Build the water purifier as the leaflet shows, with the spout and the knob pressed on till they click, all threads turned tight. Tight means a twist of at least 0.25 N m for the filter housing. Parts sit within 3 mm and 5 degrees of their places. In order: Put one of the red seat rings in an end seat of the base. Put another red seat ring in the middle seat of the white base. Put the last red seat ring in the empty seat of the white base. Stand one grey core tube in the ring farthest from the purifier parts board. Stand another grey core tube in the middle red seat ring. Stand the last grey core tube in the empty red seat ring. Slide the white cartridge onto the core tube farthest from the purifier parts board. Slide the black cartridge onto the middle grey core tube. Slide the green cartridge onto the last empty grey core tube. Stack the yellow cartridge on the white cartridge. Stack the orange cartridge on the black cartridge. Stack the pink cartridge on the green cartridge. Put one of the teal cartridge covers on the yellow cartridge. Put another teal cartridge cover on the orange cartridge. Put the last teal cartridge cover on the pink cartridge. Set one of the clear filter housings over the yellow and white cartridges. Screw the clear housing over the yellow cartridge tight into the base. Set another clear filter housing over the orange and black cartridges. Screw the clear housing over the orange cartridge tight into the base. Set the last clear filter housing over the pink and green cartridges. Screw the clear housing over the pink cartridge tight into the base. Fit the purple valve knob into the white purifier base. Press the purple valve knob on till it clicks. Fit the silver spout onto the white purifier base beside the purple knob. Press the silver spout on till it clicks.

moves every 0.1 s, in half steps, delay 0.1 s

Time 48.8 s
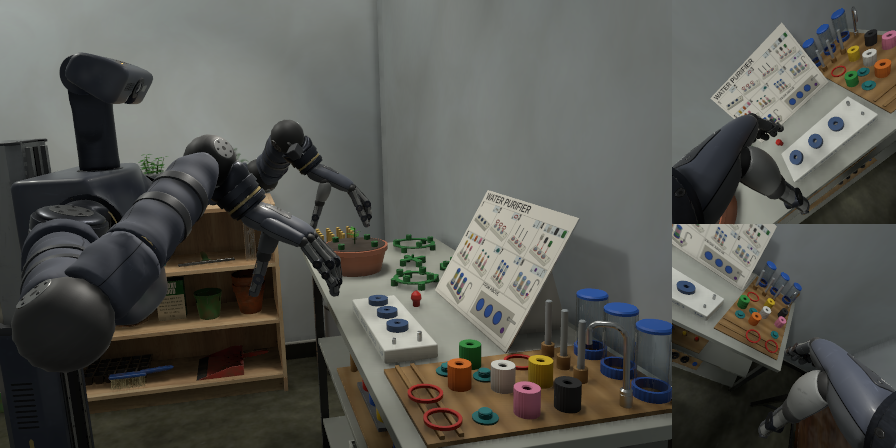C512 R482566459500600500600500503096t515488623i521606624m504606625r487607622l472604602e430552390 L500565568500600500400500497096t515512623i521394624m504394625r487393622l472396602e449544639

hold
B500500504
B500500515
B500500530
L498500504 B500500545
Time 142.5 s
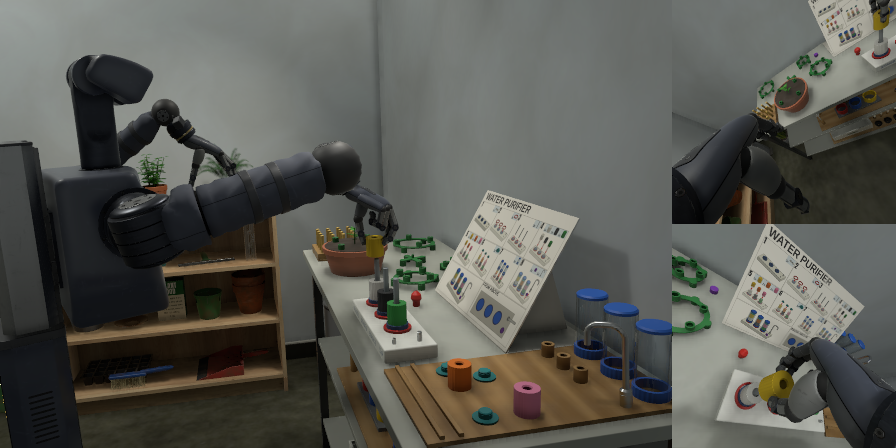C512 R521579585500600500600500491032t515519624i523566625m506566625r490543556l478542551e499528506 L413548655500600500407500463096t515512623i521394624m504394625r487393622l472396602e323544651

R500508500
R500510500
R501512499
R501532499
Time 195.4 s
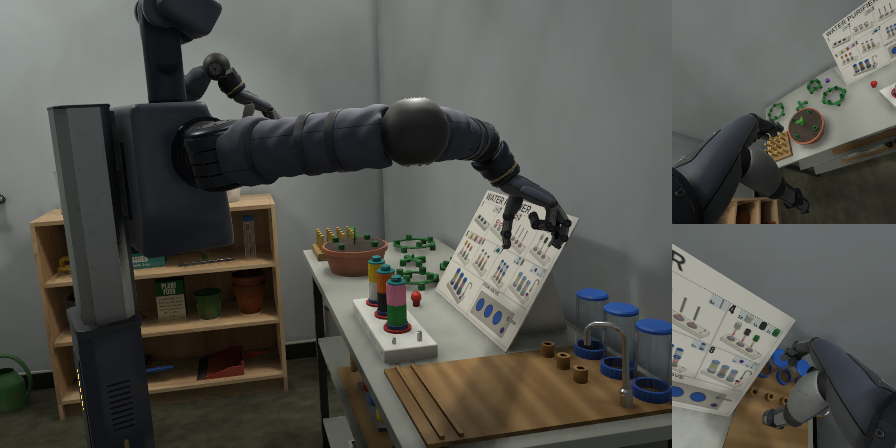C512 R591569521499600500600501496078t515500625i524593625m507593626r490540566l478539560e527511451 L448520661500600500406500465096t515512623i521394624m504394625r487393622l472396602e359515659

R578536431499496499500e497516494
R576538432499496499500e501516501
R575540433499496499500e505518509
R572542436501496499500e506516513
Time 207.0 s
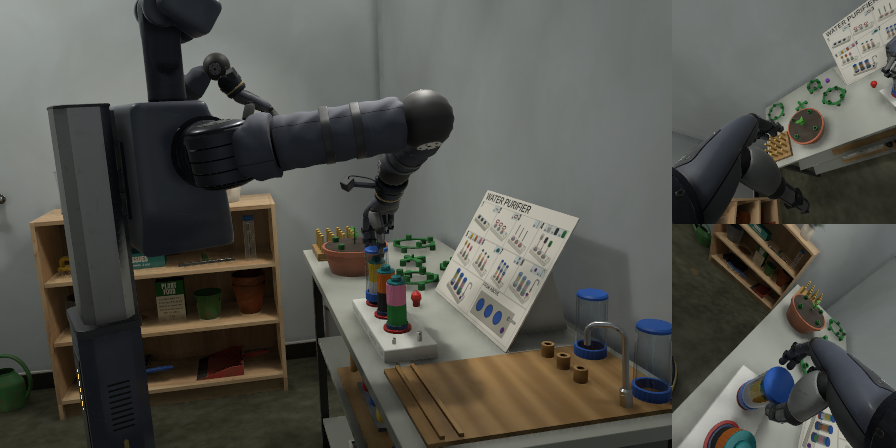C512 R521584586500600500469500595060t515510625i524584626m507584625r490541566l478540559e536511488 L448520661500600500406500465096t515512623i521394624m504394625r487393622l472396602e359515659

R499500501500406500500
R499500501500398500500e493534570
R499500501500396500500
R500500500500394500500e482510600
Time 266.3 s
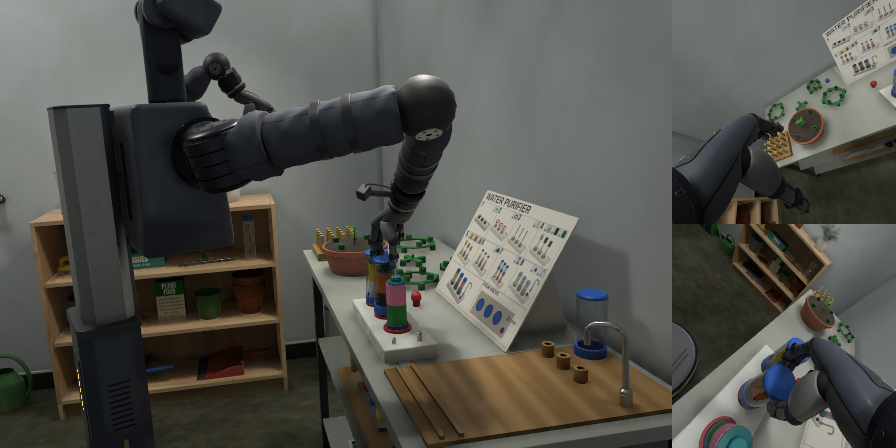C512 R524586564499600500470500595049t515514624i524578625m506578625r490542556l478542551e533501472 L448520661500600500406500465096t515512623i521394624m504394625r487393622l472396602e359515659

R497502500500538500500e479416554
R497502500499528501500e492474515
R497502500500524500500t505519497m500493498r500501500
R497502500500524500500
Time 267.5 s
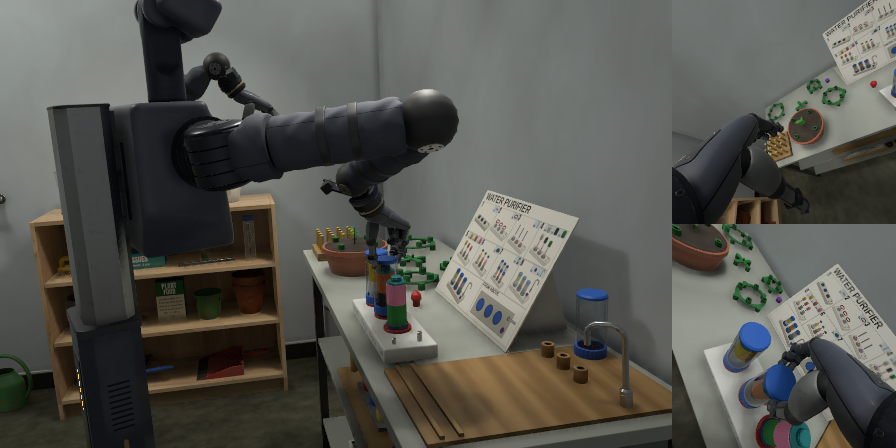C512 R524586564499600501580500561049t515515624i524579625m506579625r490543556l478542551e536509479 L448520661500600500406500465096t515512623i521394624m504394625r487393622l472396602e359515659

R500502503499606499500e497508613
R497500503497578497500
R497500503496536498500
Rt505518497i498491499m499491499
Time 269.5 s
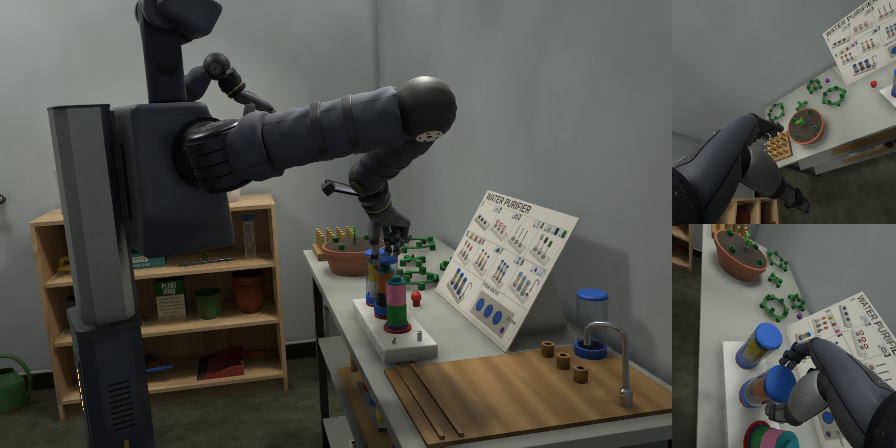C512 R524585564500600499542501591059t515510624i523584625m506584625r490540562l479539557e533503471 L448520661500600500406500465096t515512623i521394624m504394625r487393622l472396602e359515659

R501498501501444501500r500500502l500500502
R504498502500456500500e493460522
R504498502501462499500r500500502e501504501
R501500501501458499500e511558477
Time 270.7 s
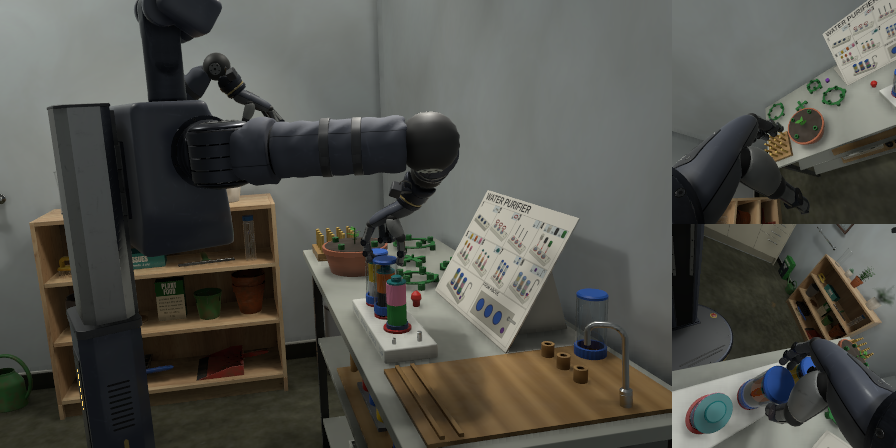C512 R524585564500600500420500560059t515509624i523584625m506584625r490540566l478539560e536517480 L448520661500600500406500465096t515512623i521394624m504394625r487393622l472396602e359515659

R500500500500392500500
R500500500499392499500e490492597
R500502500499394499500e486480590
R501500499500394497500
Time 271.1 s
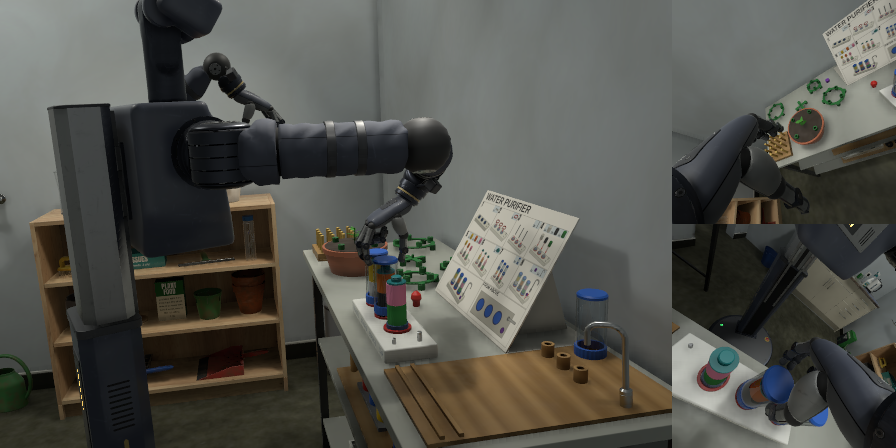C512 R524585564499600501403499476059t515509624i523584625m506584625r490540566l478539560e536519499 L448520661500600500406500465096t515512623i521394624m504394625r487393622l472396602e359515659

R501498499500392497500e484482566
R501498499499392496500
R501500499499394496500
R500502500499396499500e488480532
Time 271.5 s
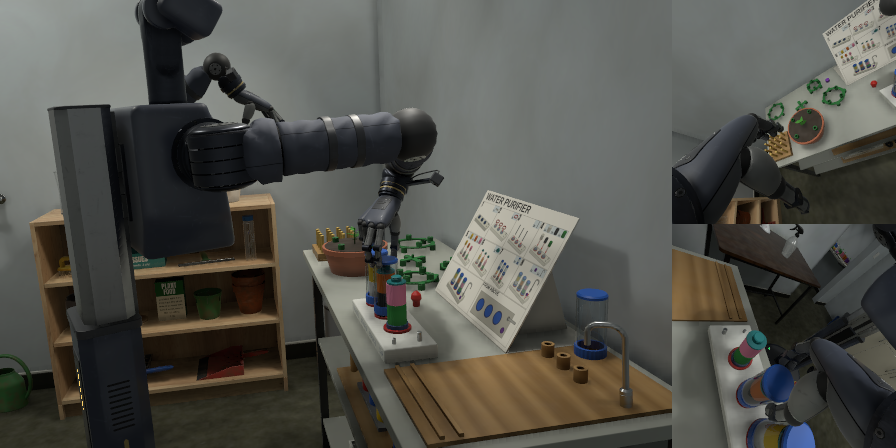C512 R524585565500600501448500415059t515509624i523584625m506584625r490540566l478539560e533515514 L448520661500600500406500465096t515512623i521394624m504394625r487393622l472396602e359516659

R500500500500428500500
R500498500500470500500
hold
hold
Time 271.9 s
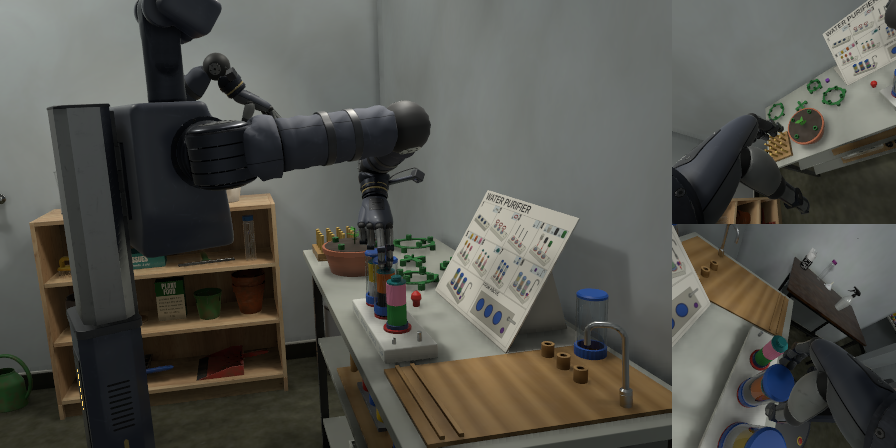C512 R524585565500600500497500400059t515509624i523584625m506584625r490540566l478539560e531512517 L448520661500600500406500465096t515512623i521394624m504394625r487393622l472396602e359515659

hold
hold
R500502500t500505500i500495500m500495500
R501504499
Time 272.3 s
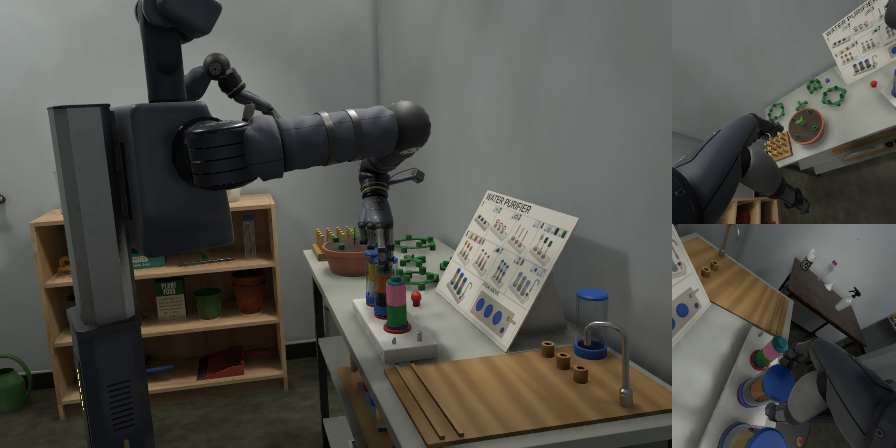C512 R524585565500600500497500400059t515510624i523583625m506584625r490540566l478539560e531512517 L448520661500600500406500465096t515512623i521394624m504394625r487393622l472396602e359515659

R501506499500504500500t500505500i500495500m500495500
R500506500500510500500t500504500i500501500m500500499
R500504500500514500500i500498500m500498500
R500502500500522500500t501510499i500495500m500495499r500501498l501500498
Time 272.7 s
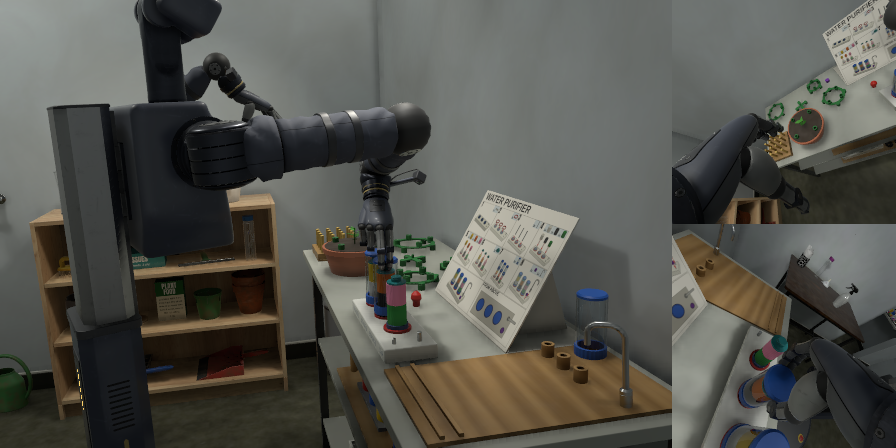C512 R524586564500600500492500400052t515513624i524581625m506581625r490540566l478539560e531513517 L448520661500600500406500465096t515512623i521394624m504394625r487393622l472396602e359515659

R500502500500554500500t502516497i499491499m500491498r500500497
R500502500500586500500t502517498i499491499m500491498l501500497e508516479
R500502500500602500500t502518497i499490499m500490498r500500497l501500497 Le500500500
R500502500500604500500r500500497e513510451
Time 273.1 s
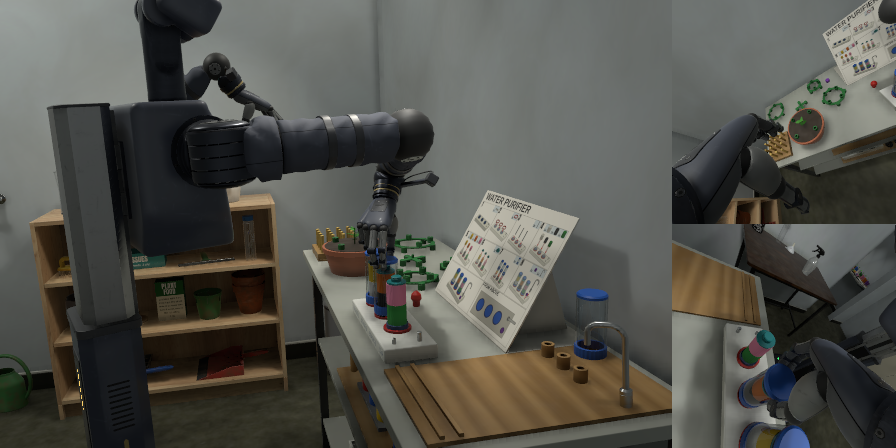C512 R524586565500600500457500410050t515515624i524579625m506579625r490540564l479539558e532516515 L448520661500600500406500465096t515512623i521394624m504394625r487393622l472396602e359515659

R499500499500604500500r500500497l500500498
R500500500500604500500r500500497l500500498e516510424
R499502499501606501500e515506414
R499502499503606500500r500501497l500501498
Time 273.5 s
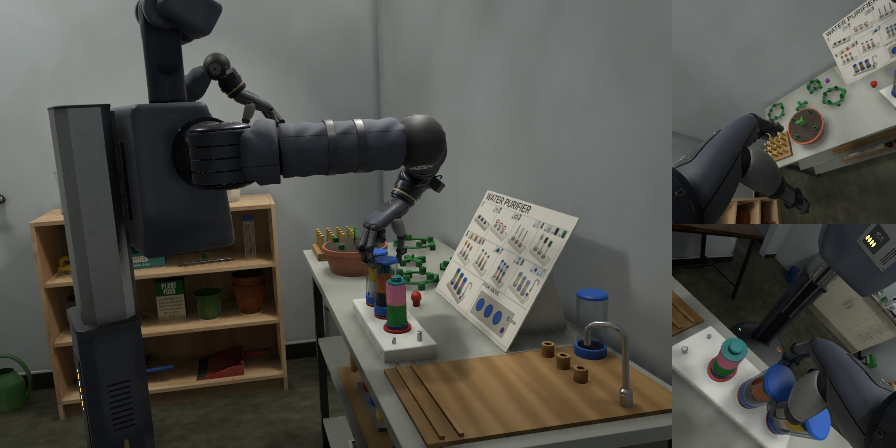C512 R524586565500600499403500474049t515514624i524579625m507579625r490540560l479539554e535518503 L449520661500600500406500465096t515512623i521394624m504394625r487393622l472396602e359515659

R499502499500604500500e504494405 Le501500501
R499502499500604500500
R499502499500606500500i499492499m499492499r500501498l500501498e492478408
R499502499500604500500
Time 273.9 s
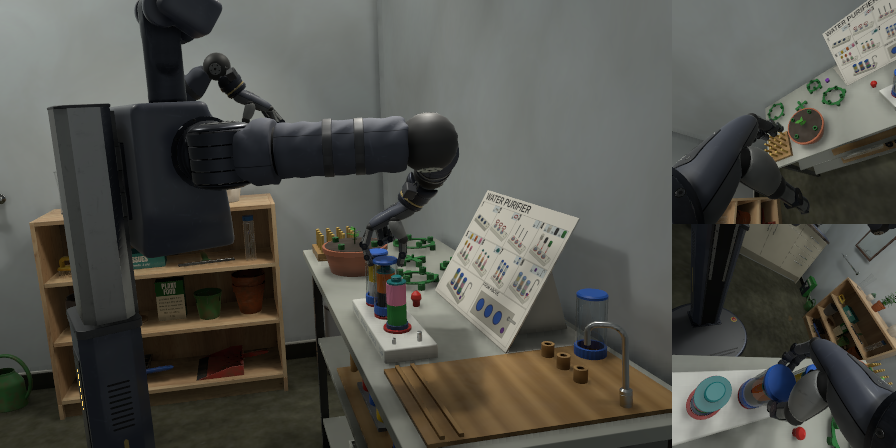C512 R524587564500600499413500549049t515514624i524578625m507578625r490541558l479540553e537517484 L448520661500600500406500465096t515512623i521394624m504394625r487393622l472396602e359515659

R499500499500594500500
R497502500501586499500t503519497r499502499l500501499e488452462
R499502501501574499500
R499502501500558500500
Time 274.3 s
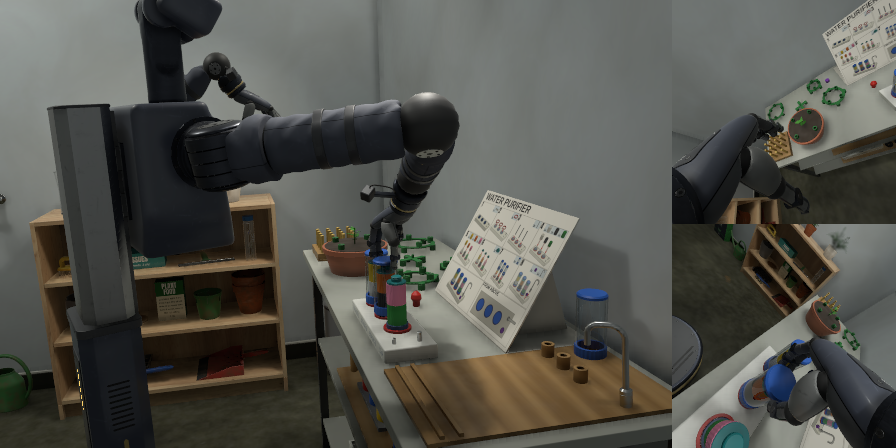C512 R524586564500600500463500593049t515514624i524578625m506578625r490542556l478542551e534510470 L448520661500600500406500465096t515512623i521394624m504394625r487393622l472396602e359515659

R497502500499550499500
R497502500499546499500e496472504
R497502500499546499500e499508490
R497502500499548499500
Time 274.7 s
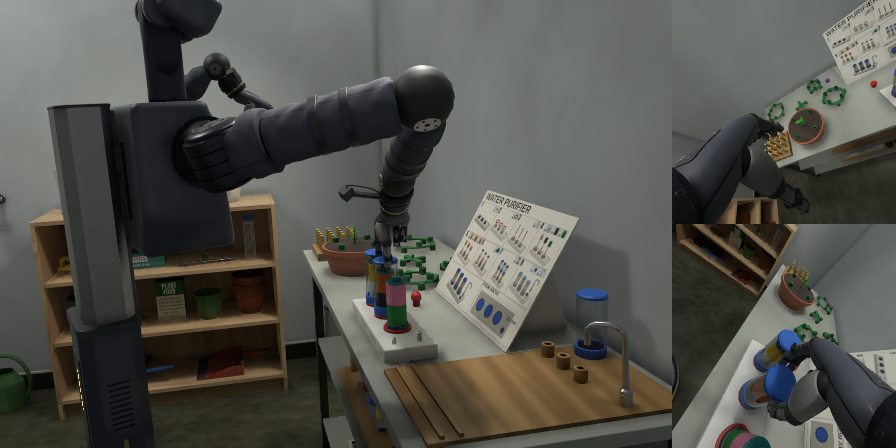C512 R524587564499600500499500600049t514514624i524578625m506578625r490543556l478542551e533500471 L448520661500600500406500465096t515512623i521394624m504394625r487393622l472396602e359515659

R497502500499558499500
R499502501499570499500
R499502501499584499500
R499502501499598499500t505519498e517536555
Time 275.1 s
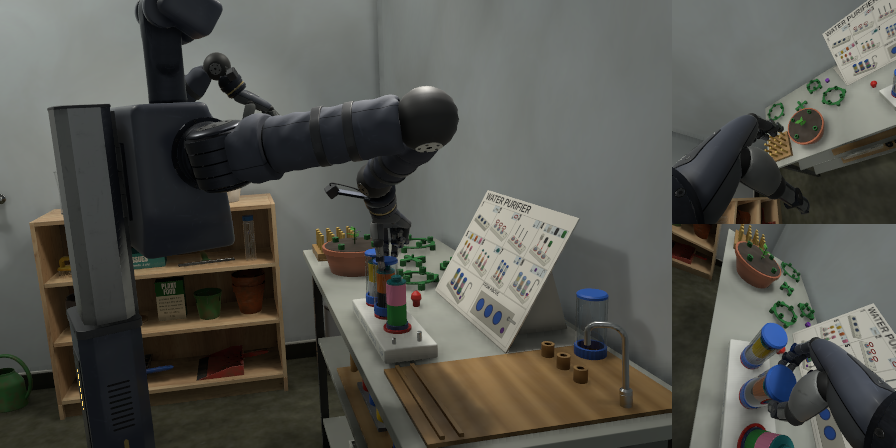C512 R524587564499600500544500590049t514514624i524578625m506579625r490543556l478542551e533508469 L448520661500600500406500465096t515512623i521394624m504394625r487393622l472396602e359516659

R499502501499604499500e517524584
R499502501499606499500
R499502501499606499500e505524611
R500502503497606497500
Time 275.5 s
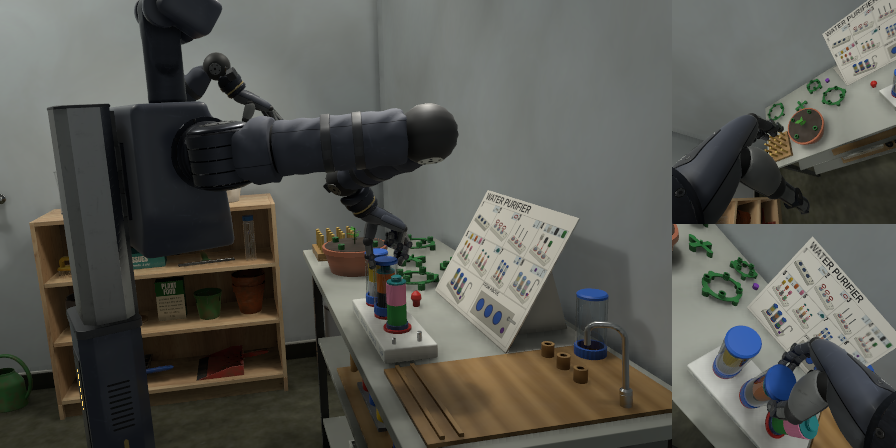C512 R524587564499600501593501536049t515515624i524579625m506579625r490543556l478542551e536514483 L448520661500600500406500465096t515512623i521394624m504394625r487393622l472396602e359515659

R499500501496578498500
R499500501497538500500
R500502503499510499500
hold
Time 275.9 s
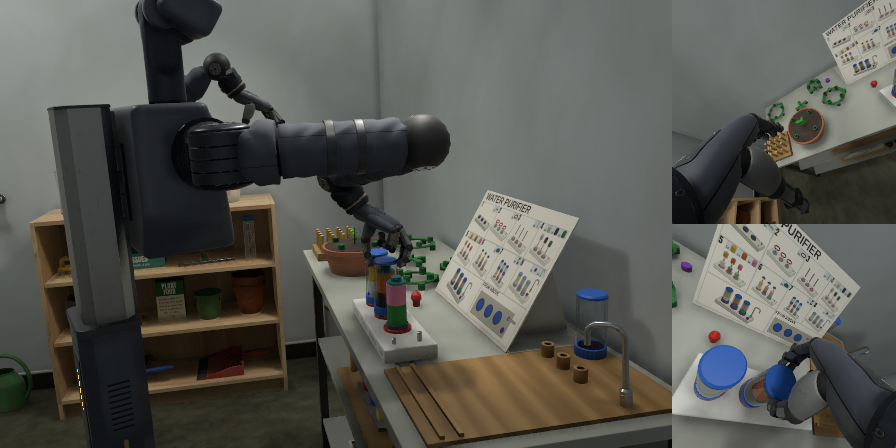C512 R524587564499600501600501491049t515515625i524579625m506579625r490543556l478542551e536518497 L448520661500600500406500465096t515512623i521394624m504394625r487393622l472396602e359516659

Rt504517497i499491499
R500500503t502508499i499496499m500496499
R500498503t499500500i500501500m500501500
R500496503499494499500t500498500i500501500m500502500e501488499
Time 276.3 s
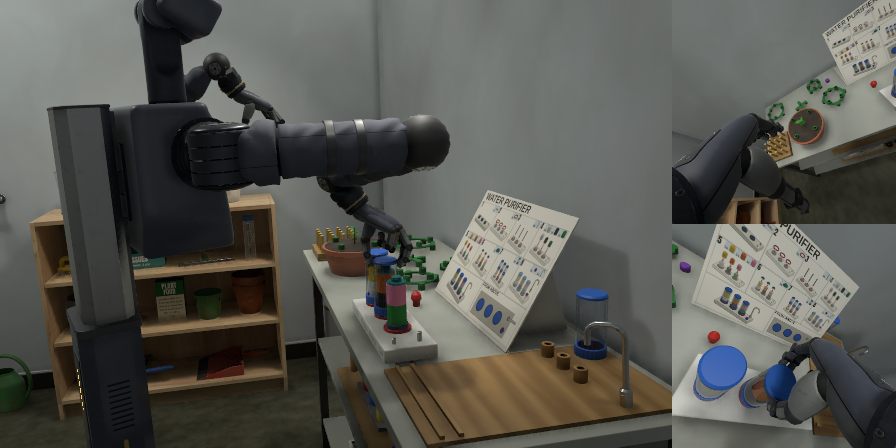C512 R524587564500600501600500491050t515515624i523580625m506580625r490543556l478542551e536518498 L448520661500600500406500465096t515512623i521394624m504394625r487393622l472396602e359516659

R501494501499488499500t500497500i500502500m500502500
R500494500500464500500t501496500i500503500m500503500
R500496500500428500500t500497500i500504500m500503500
R501498499500402500500t500497500i500502500e500476406
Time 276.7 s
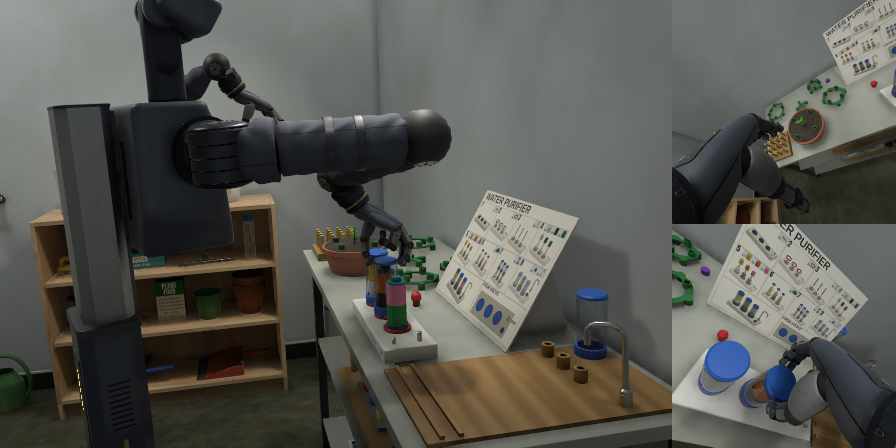C512 R524586565499600500600500510057t515511624i523583625m506583626r490543556l478542551e536516496 L448520661500600500406500465096t515512623i521394624m504394625r487393622l472396602e359515659

R502500496500394500500t500499500r500499504l500499503
R500498497500392500500e487478399
R500498500500392500500m501500500r500498507l501498506
R500500500501402499500l501499503e485470441
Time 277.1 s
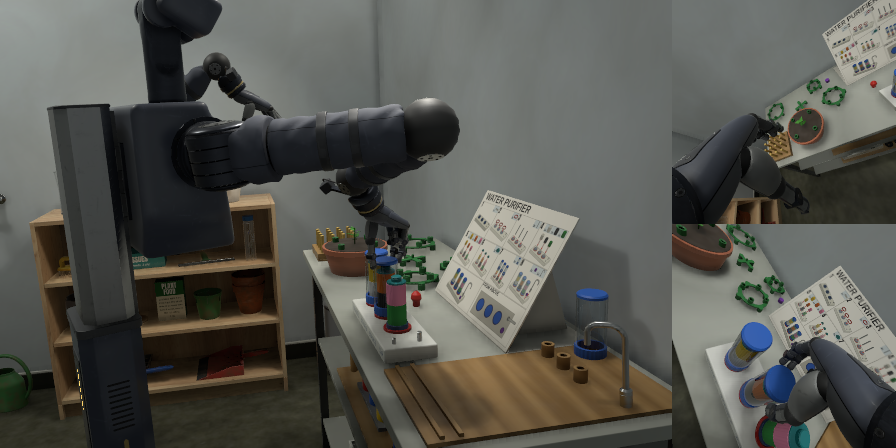C512 R524586564499600499565501576060t515509624i523584625m506584626r490542559l478541553e535512476 L448520661500600500406500465096t515512623i521394624m504394625r487393622l472396602e359515659

R500500500503416500500r500500504l501498503
R500498500501428501500r500500502l501499503e490442501
R503498500501440501500r500500502
R504498502501450499500e498480510
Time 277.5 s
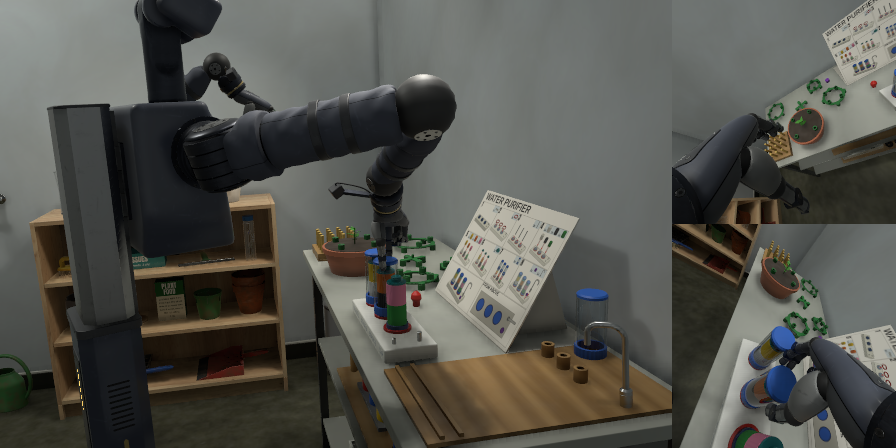C512 R524586564499600499511501599060t515509624i523584625m506584625r490541564l479539558e533503469 L448520661500600500406500465096t515512623i521394624m504394625r487393622l472396602e359515659

R503500503501452499500r500500502l500500501e505526493
R501500499500448500500e508558491
R500500497500442500500
R499500499500428500500e509578508
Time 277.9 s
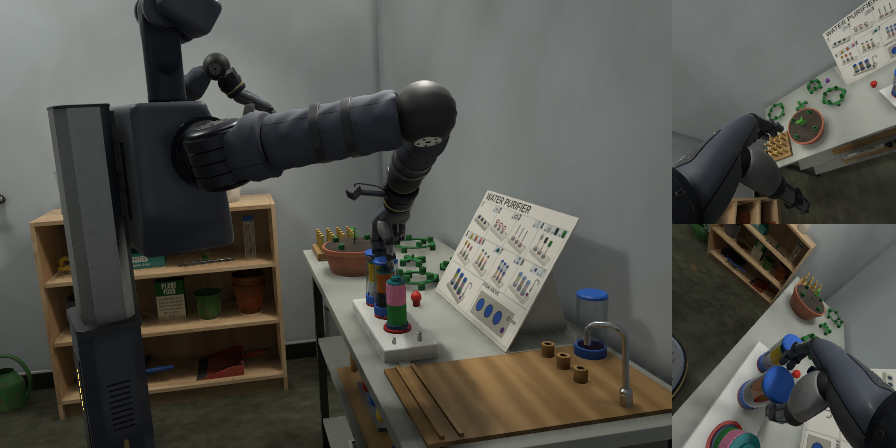C512 R524586564500600500474501597060t515509624i523584625m506584625r490541566l479539559e533506469 L448520661500600500406500465096t515512623i521394624m504394625r487393622l472396602e359515659

R499500501500412500500
R500502500501400501500
R499500501501396501500
R499500501500394500500
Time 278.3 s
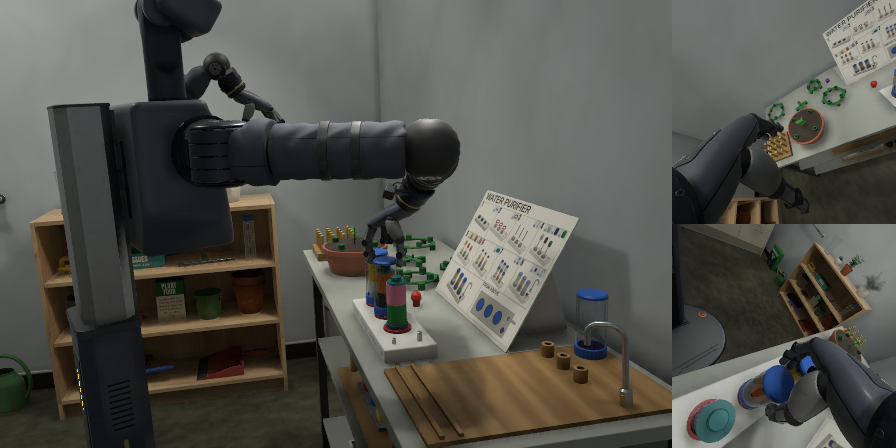C512 R524586564500600500421500561060t515509624i523584625m507584625r490541566l479539559e535519474 L448520661500600500406500465096t515512623i521394624m504394625r487393622l472396602e358515659

R500500500499392499500e505506595
R500500500499392499500
R500500500499392499500e493486595
R500500500499392499500e489478593
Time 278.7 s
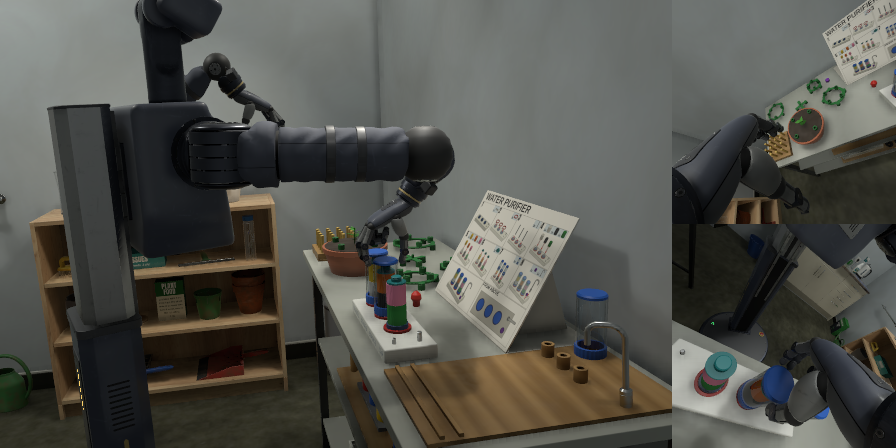C512 R524586565499600500401499488060t515509624i523584625m507584625r490541566l479539559e536523494 L448520661500600500406500465096t515512623i521394624m504394625r487393622l472396602e359515659

R501500499500394497500
R501500499500394497500e486486566
R501498499500394497500
R501500499499392499500e483458550
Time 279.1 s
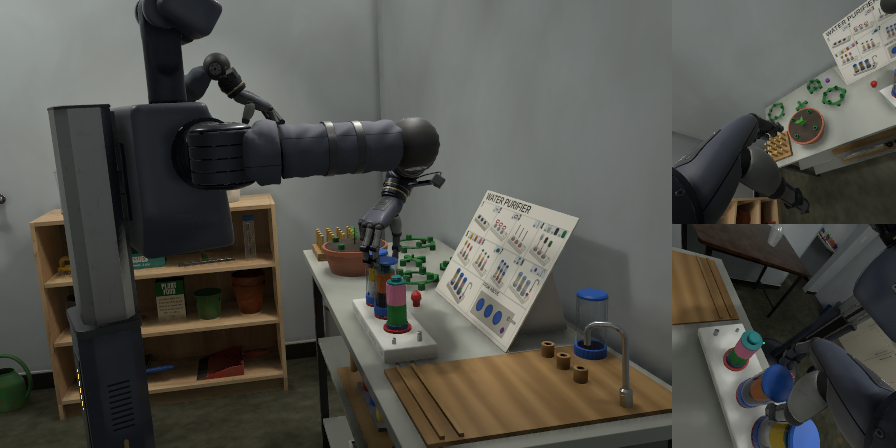C512 R524586565499600501438500422060t515509624i523584625m507584625r490541566l479539559e534519510 L448520661500600500406500465096t515512623i521394624m504394625r487393622l472396602e359516659

R501500499499394499500 Le499498499
R501498499499424499500
R500500500500466500500
hold
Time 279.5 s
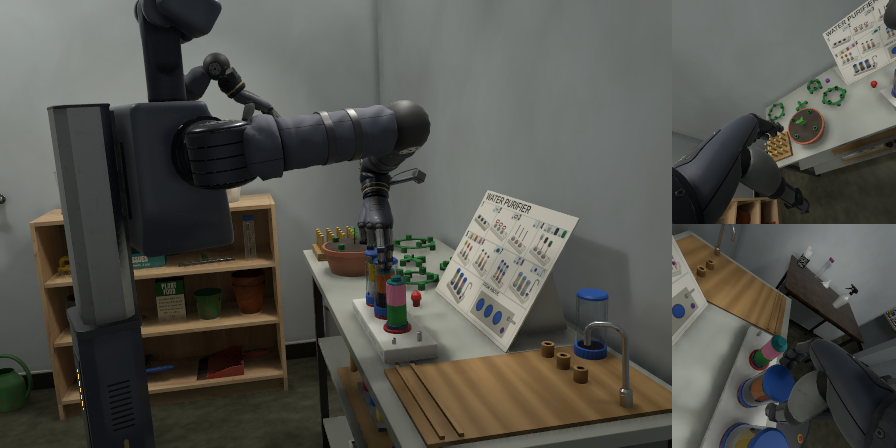C512 R524585565500600500496500400060t515509624i523584625m507584625r490541566l479539559e531512517 L448520661500600500406500465096t515512623i521394624m504394625r487393622l472396602e359515659

hold
hold
hold
R497502500t500505500i500495500m500495500
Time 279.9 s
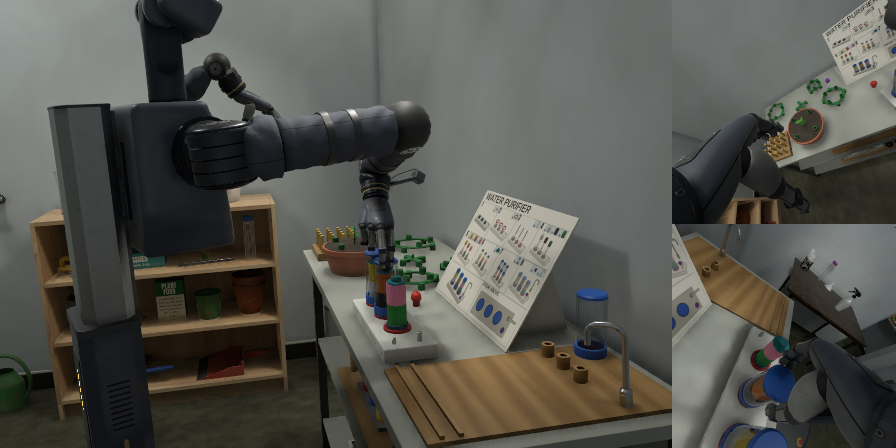C512 R524586565500600500497500400060t515509624i523584625m507584625r490541566l479539559e531512518 L448520661500600500406500465096t515512623i521394624m504394625r487393622l472396602e359515659

R499504499
R501506499500506500500t500505500i500495500m500495500
R501504499500510500500t500504500i500501500m500495500
R500504500500514500500i500499500m500498500
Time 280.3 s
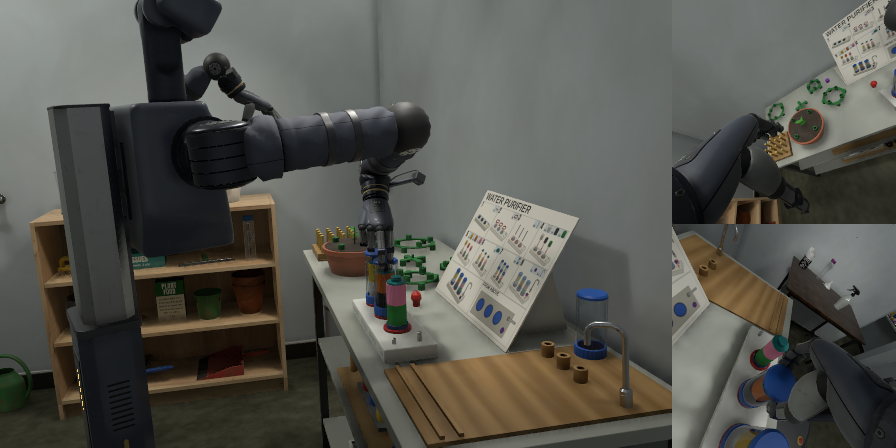C512 R524586564500600500494500400052t515513624i523580625m506580626r490541566l479539559e531513518 L448520661500600500406500465096t515512623i521394624m504394625r487393622l472396602e359515659

R500502500500522500500t502510499i500495500m500495499r500500498l500501498
R500502500500554500500t502517498i500491499m499492498r500500497l501500497e503508492
R500502500500588500500t502517497l501501497
R500502500500606500500t502518497i499491499m499490498r500500497l501501497
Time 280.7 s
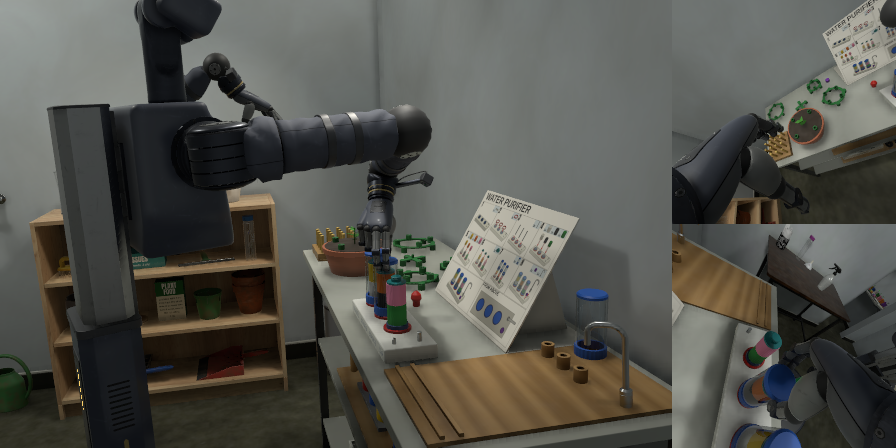C512 R524587564500600500466500406050t515515624i524579625m506579625r490541564l479539557e532514517 L448520661500600500406500465096t515512623i521394624m504394625r487393622l472396602e359515659

R501502499500608500500m500490498r500500497e516518448
R501502499500608500500l500500498
R499502499500608500500i499491499r500500497l500500498e517504423
R499502499500608500500
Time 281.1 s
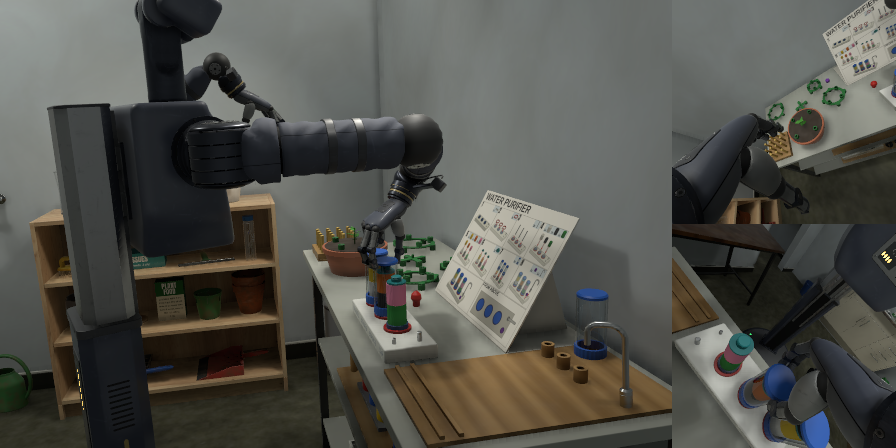C512 R524587565500600500409500458049t515515624i524579625m506578625r490541561l479540554e535518507 L448520661500600500406500465096t515512623i521394624m504394625r487393622l472396602e359515659

R500502497500608500500m500492498r500501497l500501498e510496406 Le499500499
R500502497503608500500
R499502499501608499500e497486401
R499502499501610499500r500501498l500501499
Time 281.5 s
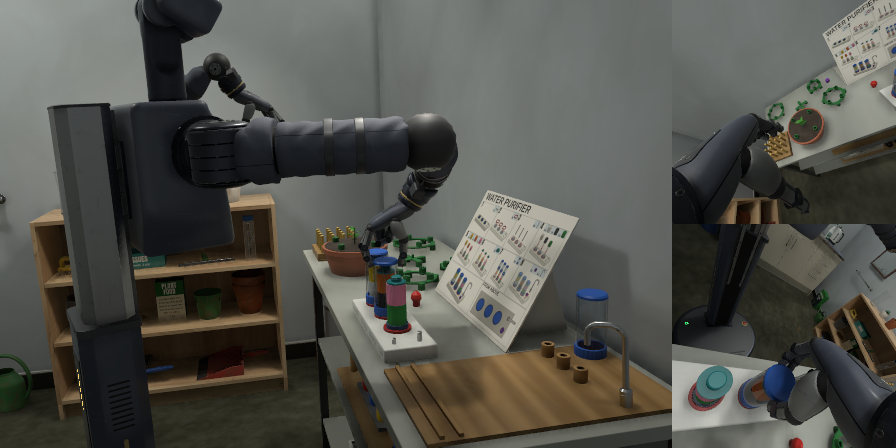C512 R524587565500600500407500536049t515514624i524579625m506578625r490542558l478541552e537518488 L448520661500600500406500465096t515512623i521394624m504394625r487393622l472396602e358515659

R499502499501606499500e487466420
R499500499503594500500
R497502500500580500500e488446465
R497502500500568500500
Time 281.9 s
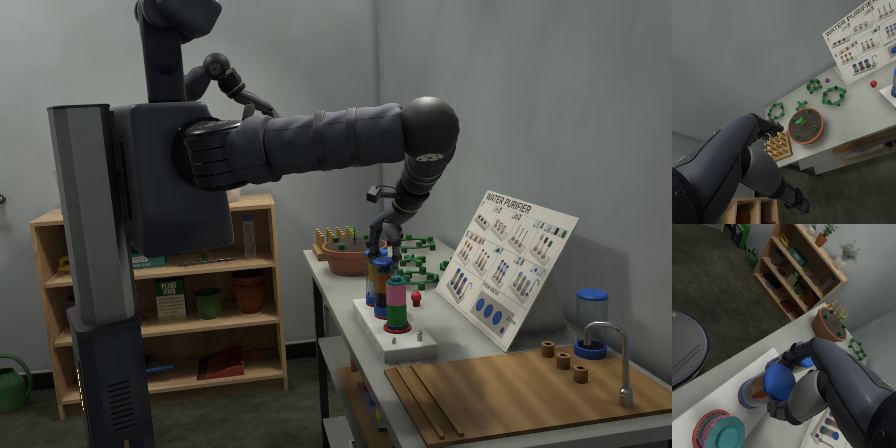C512 R525587564500600500454500589049t514514624i524579625m507578625r490542556l478542551e535511472 L448520661500600500406500465096t515512623i521394624m504394625r487393622l472396602e359515659

R497500500501556499500
R497500500500548500500e492448512
R494502500500544500500e497480503
R494502500500546500500
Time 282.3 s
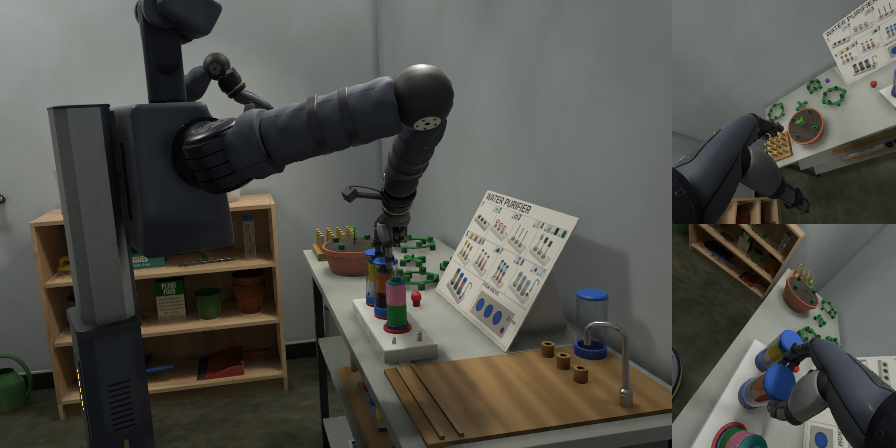C512 R524587564500600500493500600049t514514624i524578625m507578625r490542556l478542551e533500471 L448520661500600500406500465096t515512623i521394624m504394625r487393622l472396602e359515659

R497502500500550500500
R497502500499560499500t505519497r500501499
R497502500499574499500
R497502500500586500500
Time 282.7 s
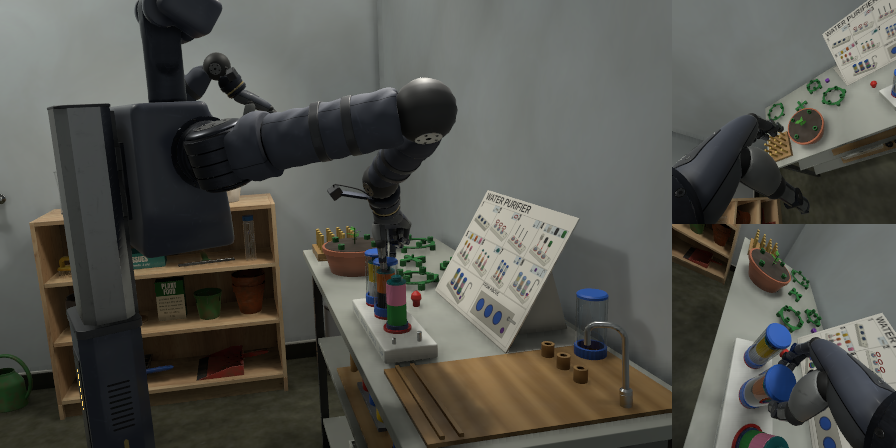C512 R524587564499600500533501594049t513514624i523578625m506578625r490543556l478542551e533505469 L448520661500600500406500465096t515512623i521394624m504394625r487393622l472396602e359515659

R497502503500598500500e517532558
R497500503499598499500
R497500503499582496500
R497500503499566499500e505514571
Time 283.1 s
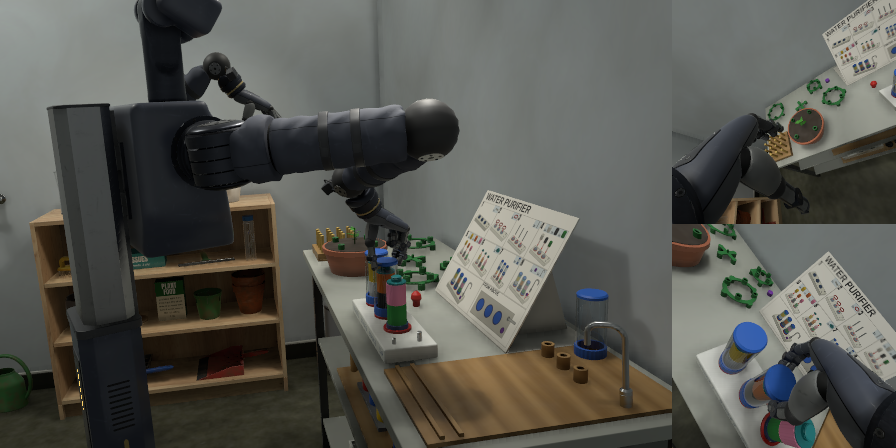C512 R524587564499600500585500553049t513514624i524579625m507579625r490543556l478542551e536512479 L448520661500600500406500465096t515512623i521394624m504394625r487393622l472396602e359515659

R499500501499560499500t507518498m499491498
R500500500499558499500t510518498m499489498
R500500500497558500500e498516558
R499500499499552501500
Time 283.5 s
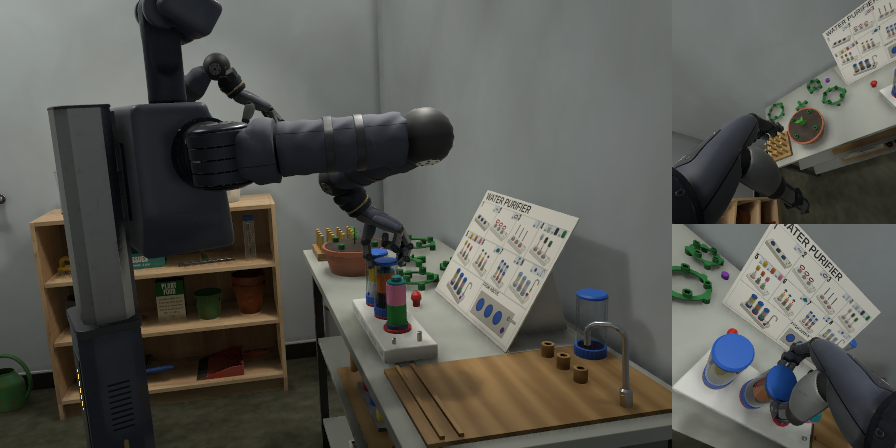C512 R524587565500600501599500513049t511515624i525578625m507579625r490543556l478542551e537515492 L448520661500600500406500465096t515512623i521394624m504394625r487393622l472396602e359516659

R499500499500532500500t512518498i497492499
hold
Rt514518498
hold
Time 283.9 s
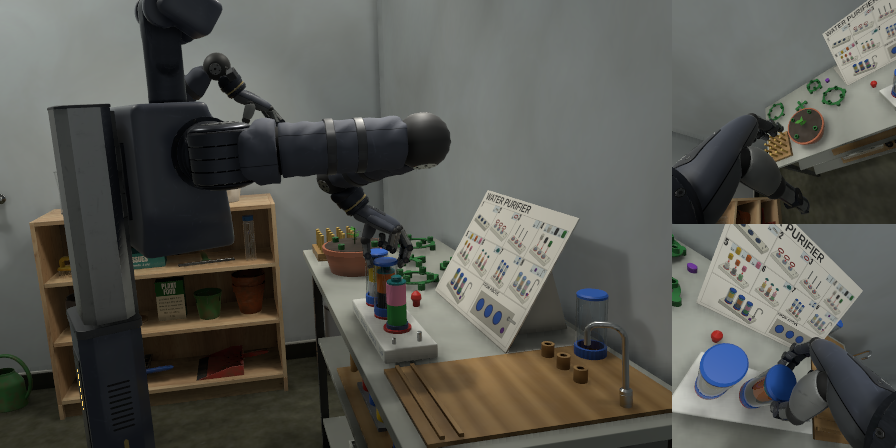C512 R524587564500600501600500495049t510515624i524578625m507579625r490543556l478542551e536517498 L448520661500600500406500465096t515512623i521394624m504394625r487393622l472396602e359515659

Rt510512499i498494500m499493499
Rt502503500i500499500m500498500
Rt500499500i500501500m500501500
Rt500497500i500502500m500502500
R500500500t501496500i500503500m500503500
R500496500t501494500i500505500m500505500r500499501l500500501
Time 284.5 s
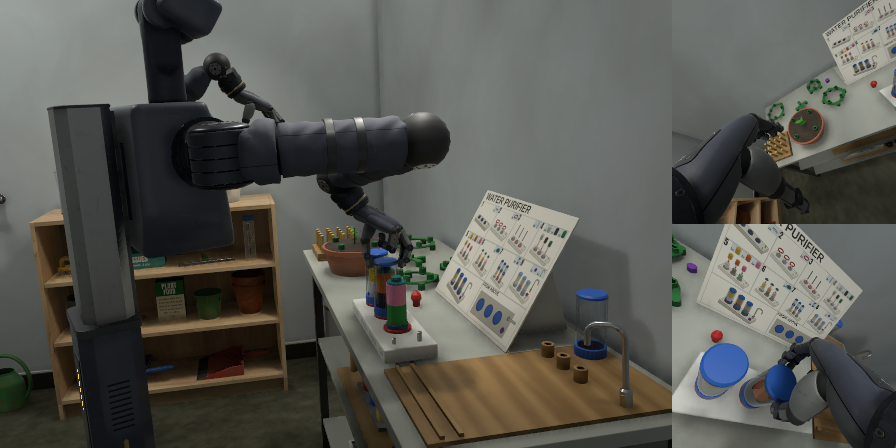C512 R524587564500600501600500494052t509513624i525580626m507581626r490543556l478542551e536517498 L448520661500600500406500465096t515512623i521394624m504394625r487393622l472396602e359515659

R501486499t503487500i500513500m500513500r500498504l501498503
R503462497t504489500i499511500m499510500l500499503e499472496
R513444494r500499506l501498505
R531440483500494500500t502498500
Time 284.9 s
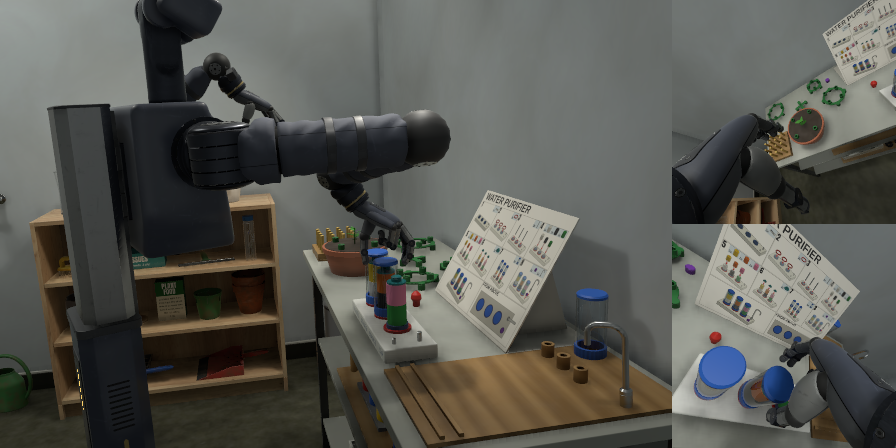C512 R524584564500600500600500494075t512502624i524592626m507592626r490541559l478540554e536515497 L448520661500600500406500465096t515512623i521394624m504394625r487393622l472396602e359515659

R553448472500486500500t501500500r500500504l500500503
R577458458500480500500t501500500l500500502
R592468450500478500500r500500502l500500502
R597472446500478500500e482490393
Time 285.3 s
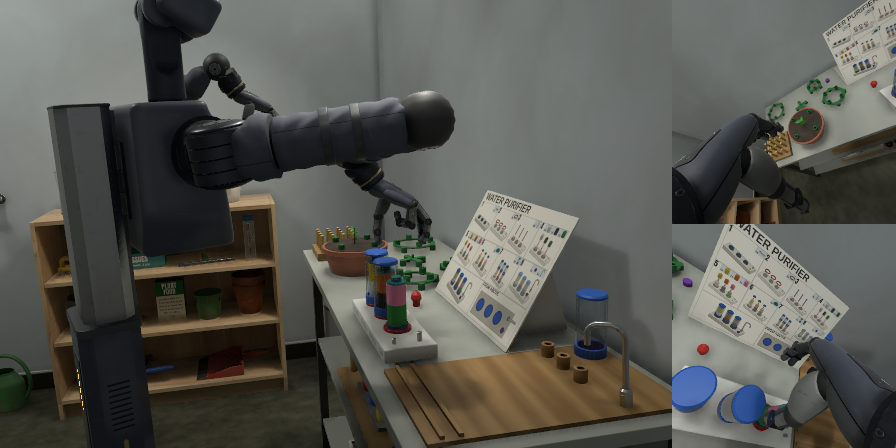C512 R535572559500600500600500502078t514500624i524593626m506593626r490541564l478540558e536509483 L448520661500600500406500465096t515512623i521394624m504394625r487393622l472396602e359515659

R598472447500478500500r500499501e477492402
R598472447500478500500r500499501e474496414
R598472447499476499500e473502422
R597472446500476497500e474506435
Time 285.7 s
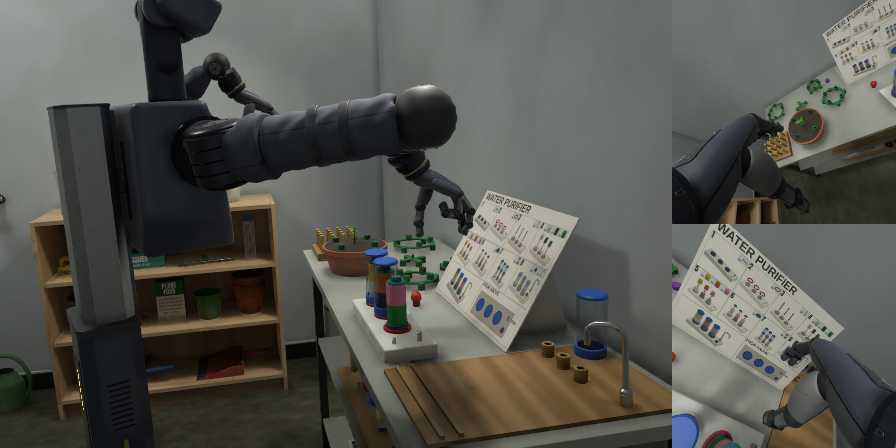C512 R556566548499600500598501518078t515500624i524593626m506593626r490540565l478539559e531507462 L448520661500600500406500465096t515512623i521394624m504394625r487393622l472396602e359515659

R598472447501478499500e477506448
R598472447500478500500e481502461
R596472449500476500500e486502472
R596472449499476499500e492502485
